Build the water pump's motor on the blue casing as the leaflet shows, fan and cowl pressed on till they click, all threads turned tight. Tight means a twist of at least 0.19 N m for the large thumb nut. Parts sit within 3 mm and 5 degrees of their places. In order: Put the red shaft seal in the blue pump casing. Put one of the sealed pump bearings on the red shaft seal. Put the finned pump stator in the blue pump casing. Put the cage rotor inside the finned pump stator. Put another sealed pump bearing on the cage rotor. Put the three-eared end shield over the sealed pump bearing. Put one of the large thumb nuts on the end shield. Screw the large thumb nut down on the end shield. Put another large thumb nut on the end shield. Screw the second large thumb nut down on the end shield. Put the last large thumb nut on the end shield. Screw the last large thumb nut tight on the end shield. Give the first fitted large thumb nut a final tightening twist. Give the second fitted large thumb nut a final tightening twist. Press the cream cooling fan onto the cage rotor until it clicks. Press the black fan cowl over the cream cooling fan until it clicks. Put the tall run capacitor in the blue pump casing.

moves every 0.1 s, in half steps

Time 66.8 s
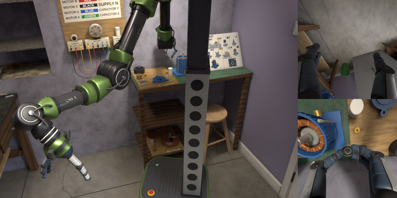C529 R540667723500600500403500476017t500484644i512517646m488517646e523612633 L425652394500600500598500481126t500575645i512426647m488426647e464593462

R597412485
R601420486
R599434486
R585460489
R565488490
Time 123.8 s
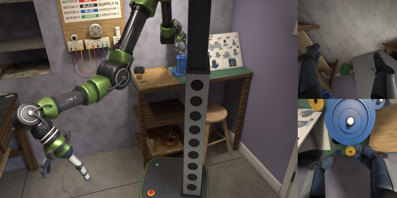C529 R561664737500600500405500470030t500477645i512526647m488522646e529608647 L425652394500600500598500481126t500575645i512426647m488426647e464593462

R500500536
R476500516
R460500491i500491499
R466502471i500492499
R484500466i500498500
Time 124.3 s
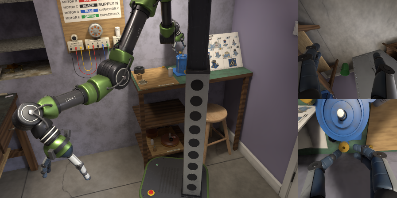C529 R557664738500600500405500470028t500477645i512521646m488522646e528608647 L425652394500600500598500481126t500575645i512426647m488426647e464593462

R500498465i500501500
R506500462t500501500
R505502460498502500500
R507502462t500507499
R528502475t500508499
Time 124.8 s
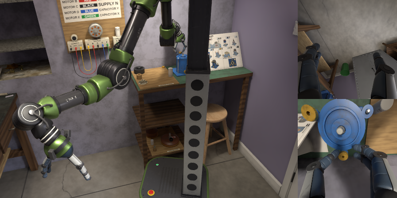C529 R558664731500600500404500471032t500473646i512522647m488522646e527610641 L425652394500600500598500481126t500575645i512426647m488426647e464593462

R550500493t500508498
R548500516t500504499
R528500534t500499500
R508502543
R497500549
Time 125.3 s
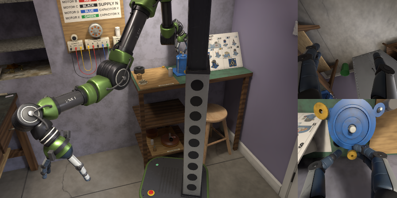C529 R563664734500600500404500470031t500477645i512522647m488529648e529609645 L425652394500600500598500481126t500575645i512426647m488426647e464593462

R493500550m500492499
R488498545m500491498
R471498521i500494499m500494499
R458500491i500491498m500499500
R465502472i500491498m500501500
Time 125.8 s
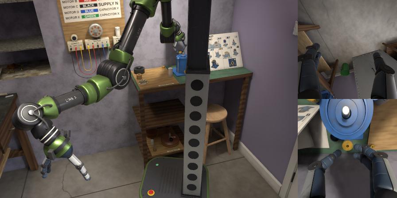C529 R558664739500600500404500471028t500477645i512523646m488521646e528607649 L425652394500600500598500481126t500575645i512426647m488426647e464593462

R482500465i500497499
R500498465i500500501m500502500
R506500464i500502501
R507502460t500505499
R507502462t500507499
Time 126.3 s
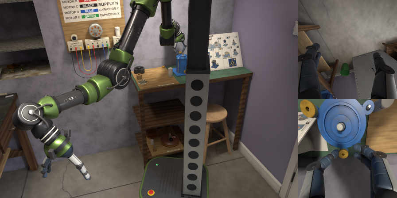C529 R557664732500600500404500471034t500471646i512522647m488523646e527609643 L425652394500600500598500481126t500575645i512426647m488426647e464593462

R528502475t500508498
R550500493t500508498
R548500516t500504499
R528500534t500499501
R508502543t500498501
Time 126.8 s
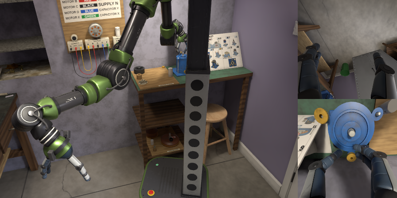C529 R563664732500600499404499470030t500478645i512522647m488528647e529609643 L425652394500600500598500481126t500575645i512426647m488426647e464593462

R497500549m500495500
R493500550t500499500m500492499
R488498545t500499500m500491499
R471500521i500494499m500494499
R458500491i500491498m500499500
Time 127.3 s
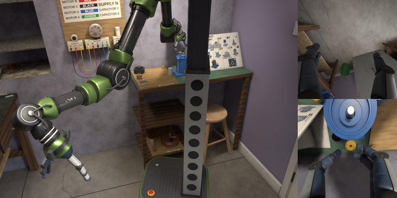C529 R560664740500600500404500471030t500476646i512526647m488521647e529606650 L425652394500600500598500481126t500575645i512426647m488426647e464593462

R465502472i500491498m500501500
R482500467i500497499m500502500
R500498465i500501500
R506500464
R505502460t500505499
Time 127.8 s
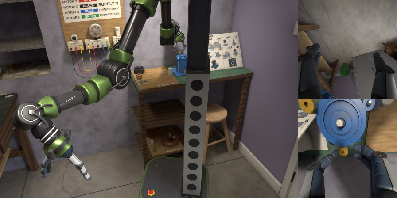C529 R557664734500600500404500471035t500471647i512522646m488522647e527609644 L425652394500600500598500481126t500575645i512426647m488426647e464593462

R507502462t500507498
R528500475t500509498
R550500493t500509498
R548500516t500504499
R530502533t500499500
